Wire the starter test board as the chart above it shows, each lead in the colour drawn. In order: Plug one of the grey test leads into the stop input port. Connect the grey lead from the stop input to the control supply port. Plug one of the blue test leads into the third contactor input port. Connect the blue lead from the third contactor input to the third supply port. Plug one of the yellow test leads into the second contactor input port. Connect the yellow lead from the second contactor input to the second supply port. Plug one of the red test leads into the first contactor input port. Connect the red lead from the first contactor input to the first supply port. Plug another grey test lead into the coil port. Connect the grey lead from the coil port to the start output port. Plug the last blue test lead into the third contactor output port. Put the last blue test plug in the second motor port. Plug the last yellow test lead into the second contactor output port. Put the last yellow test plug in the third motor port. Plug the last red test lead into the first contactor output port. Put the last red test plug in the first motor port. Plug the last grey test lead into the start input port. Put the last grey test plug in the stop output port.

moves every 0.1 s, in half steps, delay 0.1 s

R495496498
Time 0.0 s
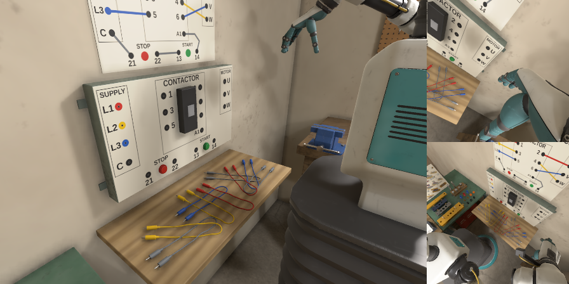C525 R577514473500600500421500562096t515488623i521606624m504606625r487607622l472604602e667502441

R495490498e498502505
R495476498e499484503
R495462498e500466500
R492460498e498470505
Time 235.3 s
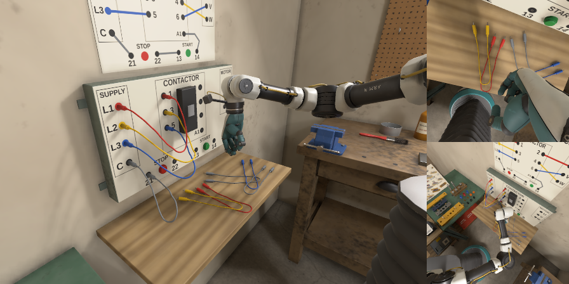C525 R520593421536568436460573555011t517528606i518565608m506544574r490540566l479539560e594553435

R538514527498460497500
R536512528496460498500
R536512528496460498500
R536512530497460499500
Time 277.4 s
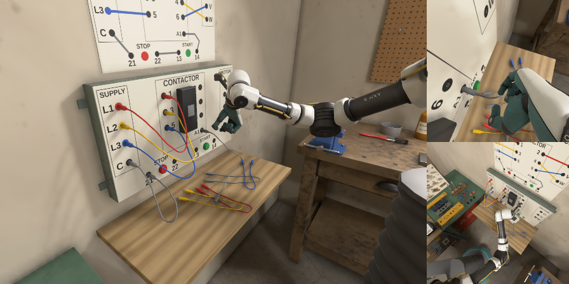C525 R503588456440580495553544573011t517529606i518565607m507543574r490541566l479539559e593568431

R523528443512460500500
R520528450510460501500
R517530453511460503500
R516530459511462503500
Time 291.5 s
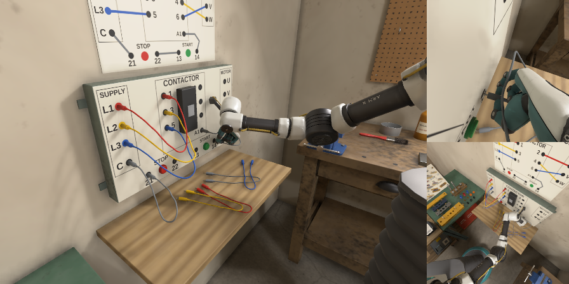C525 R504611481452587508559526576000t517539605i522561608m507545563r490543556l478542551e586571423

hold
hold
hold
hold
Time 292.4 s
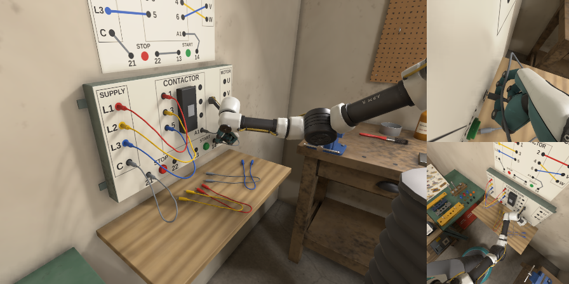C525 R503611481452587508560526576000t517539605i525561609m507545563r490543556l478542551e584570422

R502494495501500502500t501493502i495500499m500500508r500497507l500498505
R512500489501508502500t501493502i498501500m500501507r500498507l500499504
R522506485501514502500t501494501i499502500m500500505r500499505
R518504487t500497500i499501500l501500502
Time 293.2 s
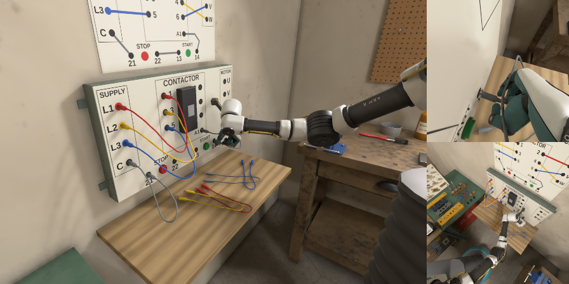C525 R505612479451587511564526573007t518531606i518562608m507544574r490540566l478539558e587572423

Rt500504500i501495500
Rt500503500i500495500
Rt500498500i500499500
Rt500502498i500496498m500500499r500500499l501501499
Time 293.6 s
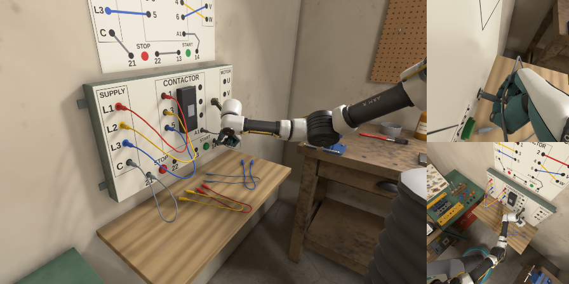C525 R505612479451587511564526573000t517535607i518556609m507544574r490540566l478539559e587572423

Rt501505497i501494496m500500497r500500497l501501497
hold
Rt501505498m500500497r500500497l501500497
R497496502i501495498m500500497r500500497
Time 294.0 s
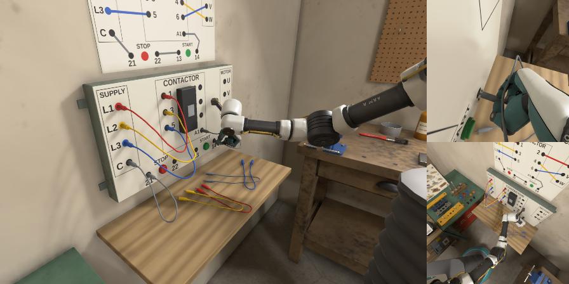C525 R505612479451587511564526573000t518536606i519555607m507544571r490540564l479540557e587572423

R491496505m500500497r500500497l500500498
R488494507t501505498i501494498m500500497r500500497l500500498
R485494511502500499500t501507497i501493497m500500497r500500497l500500498
R482496513t502508496i502491496m500500497l500501498
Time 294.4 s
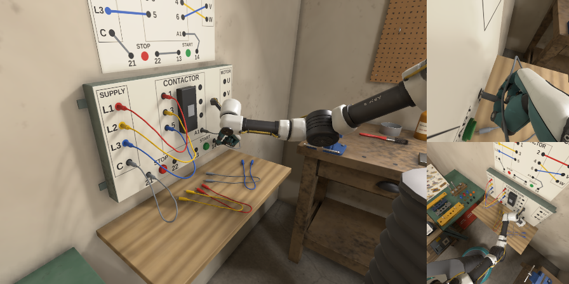C525 R505612480452587511564526572000t516536606i519555607m507544567r490540560l479540554e586572422

R479496512t503509496i502490495m500500497r500501498
Rt503510495i502489494r500501498l500501499
Rt503512494i501488494m500501498l500501499
Rt504512494r500501499
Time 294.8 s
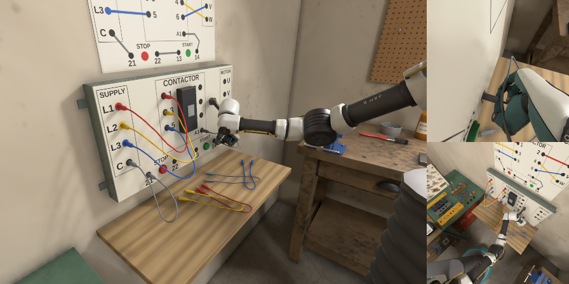C525 R504612481452587512564525572000t515536605i519555607m507544564r490541557l479541552e582570420

Rl500501499
Rr499501499
hold
hold
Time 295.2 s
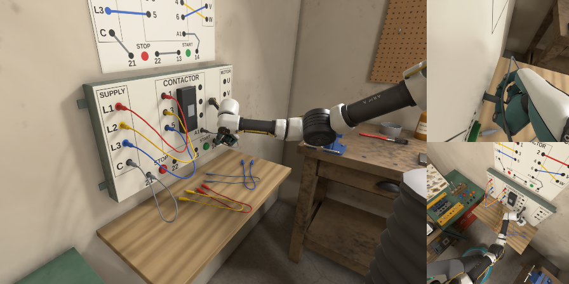C525 R504612481452587512564526572000t514536605i521555608m507545563r490542556l478542551e582570420

Rr500502499
R486496503
R485496506
R483496507
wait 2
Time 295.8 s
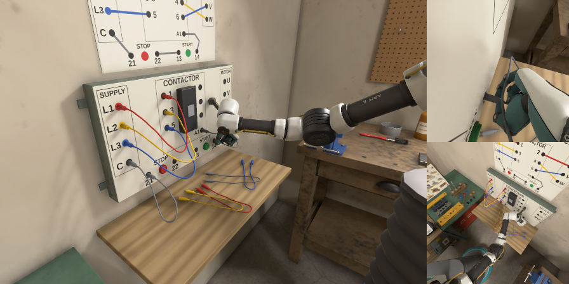C525 R503612482452587512564526572000t512537604i521555608m507545563r490543556l478542551e581570420

hold
R489496501t507510497i500489494m500500501r500499501l500500501
R493496499t506503500i499496497m500499505r500498503l500500503
R498498497t506496502i499505499m499501507r500497508l500499505
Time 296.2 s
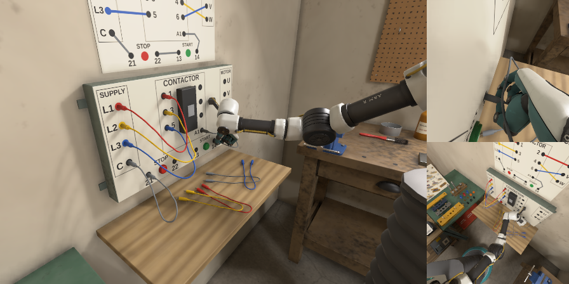C525 R503612482452587512564526572000t512536604i519555608m507545564r490543556l478542551e581570420

R502496495t505493503i498509500m499499509r500499505l501498505
R506488494t506492504i498509501m500499507r500500503
R516478491t503493501i498508501m500499504r500500502l500499502
R531464482t500492499i499508500l500500502
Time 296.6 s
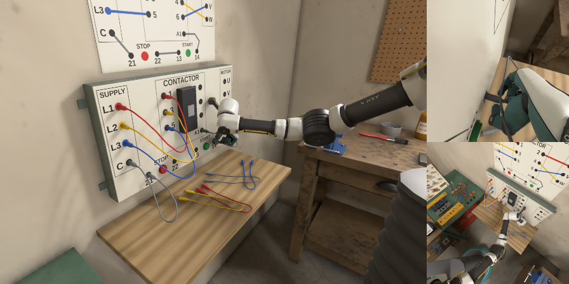C525 R503612481452587512564526573010t518529608i517565608m506543574r490541562l479540557e583570421

R545452474t499494499r500500502
R550440467r500500502
R548426463l500500501
R545414461
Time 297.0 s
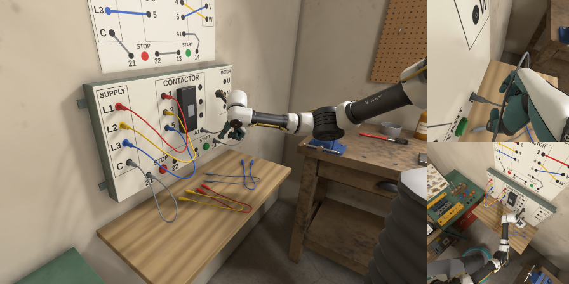C525 R511602476452587512564525573020t517522607i517571608m506543574r490540565l478540558e594570429

R542408460t500505500i500495500l501499501
R534420462
R526436469498500501500i500495500
R522446474t500502500i500498500
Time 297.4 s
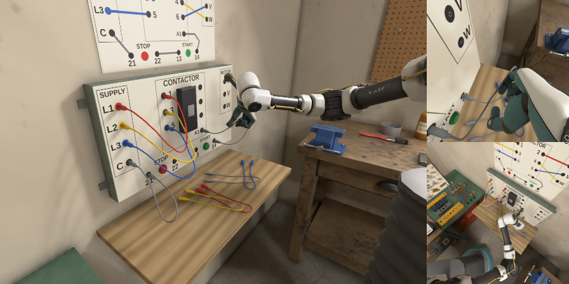C525 R519586469451586512564525573014t517526607i517567608m506543574r490540566l479539560e604558442

R512472481501502502500
R496510489503502505500t500500499i501497499
R483542494504504507500t500505497i501492497m500500497r500500498l500500498
R477548497506504510500t500501499i500498499m500500499r500499500l500500499
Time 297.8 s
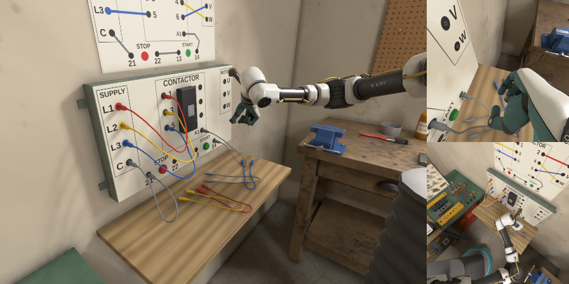C525 R520584467449585514564526572011t517528606i518565607m506543574r490540566l479539559e607550447

R482540496507504508500t500500501i499503501m500500501r500500501l500500501
R492518498l500500501
hold
hold
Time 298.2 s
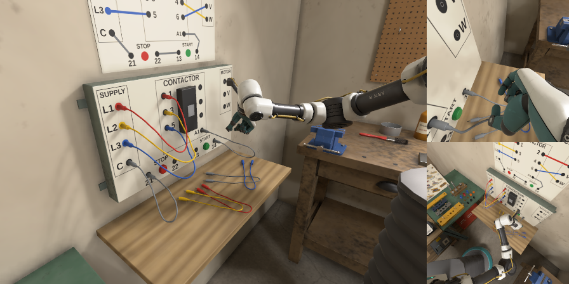C525 R517591467446582518564527572011t517529606i517566608m506543574r490540566l479539559e604564439

hold
hold
hold
hold
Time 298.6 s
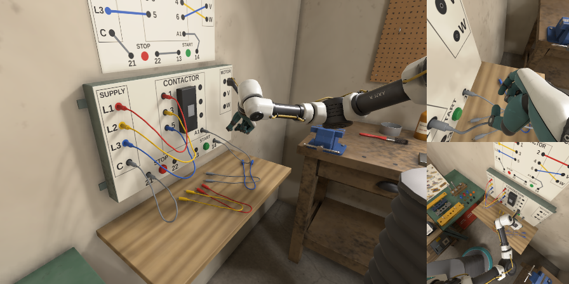C525 R517591467446582518564527572011t517529607i517566608m506543574r490540566l479539559e605564439

hold
hold
B502500497
B506501489
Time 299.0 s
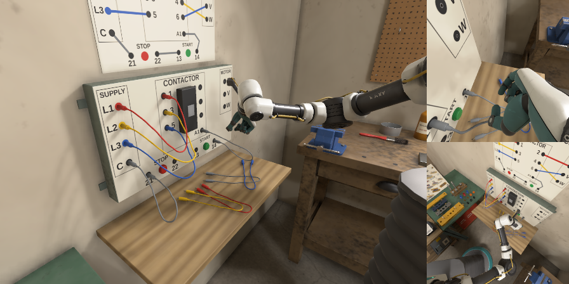C525 R517591467446582518564527572011t517529607i517566608m506543574r490540566l479539559e605564439

B513502476
B521503463
B528503452
B533503442
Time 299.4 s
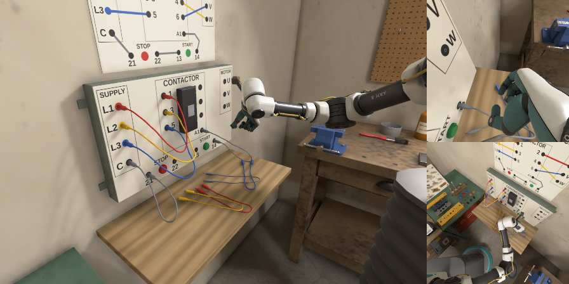C525 R522590473447582521569527568011t517529607i517566608m506543574r490540566l479539559e607564439

B538504433
B541504426
B544504422
B545504421
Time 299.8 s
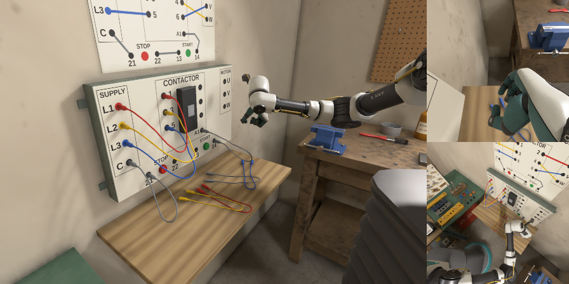C525 R538591490453582532582527551011t517529607i517566608m506543574r490540566l479539559e613564439

B545504420
B543503424
B540503429
B536503435
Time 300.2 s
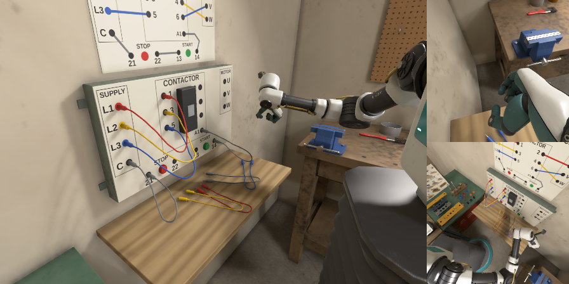C525 R558591505461582542591527532011t517529607i517566608m506543574r490540566l479539559e621564438

B531503444
B526503454
B519503466
B512502479
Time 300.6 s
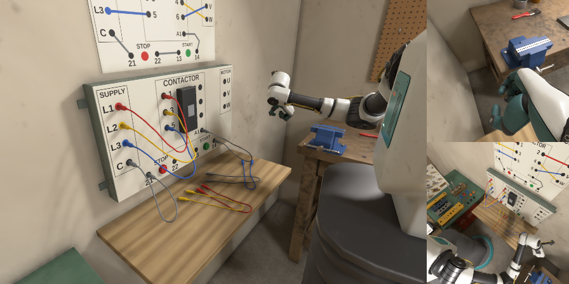C525 R575591512468582547595527517011t517529607i517566608m506543574r490540566l479539559e627564437

hold
hold
hold
hold
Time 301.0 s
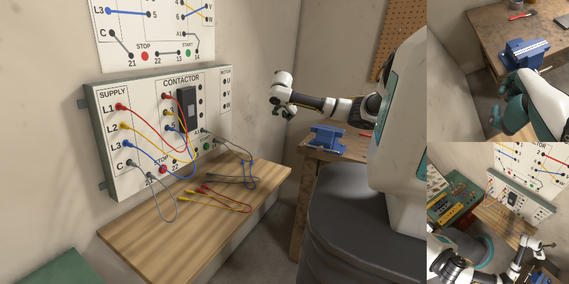C525 R577591513470582548595527515011t517529607i517566608m506543574r490540566l479539559e628564436

hold
hold
hold
hold
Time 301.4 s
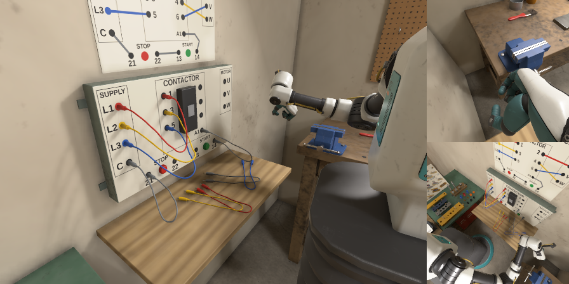C525 R577591513470582548595527515011t517529607i517566608m506543574r490540566l479539559e627564436

hold
R480530493506502499500
R455562486511504496500
R430580470511504491500
